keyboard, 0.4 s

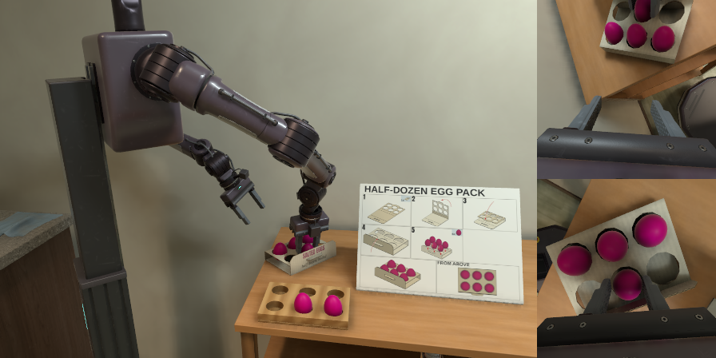R 92 628 1235, -7 97 24, 94 -1 35, 46. L -75 558 1370, 53 85 0, -60 37 -71, 74. Base. Camera 677, -1 31 95, 100 5 0

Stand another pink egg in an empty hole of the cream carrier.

R> d1 r50 s14 e2
